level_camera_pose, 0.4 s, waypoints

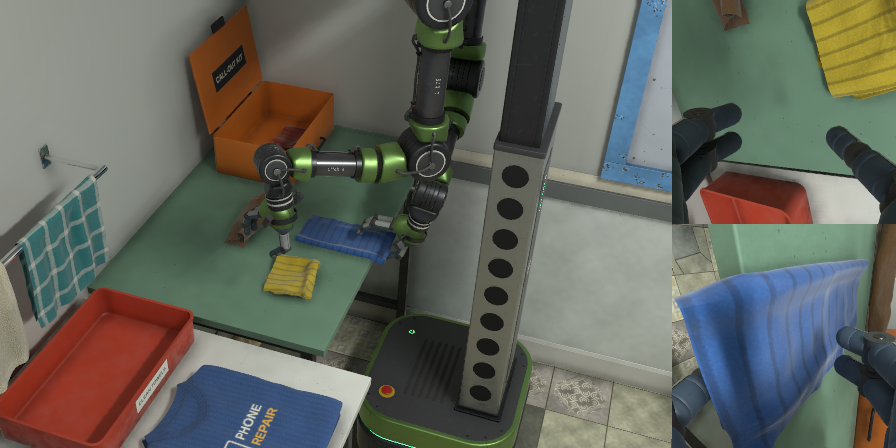R 107 1393 1754, -76 59 27, -55 -81 20, 72, tips 0 -45 146, 12 45 147, -12 45 147. L -161 1244 1575, -36 88 30, 68 47 -56, 62, tips 0 40 146, 12 -39 147, -12 -39 147. Base. Camera 1401, 1 60 80, 100 -1 0
R527848688424559527445419520072t500500500i500500500m500500500 L460811644464588530568547444062t500500500i500500500m500500500 B500500500

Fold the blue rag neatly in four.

R529847688425560527444420520063t500506499i500494500m500495500
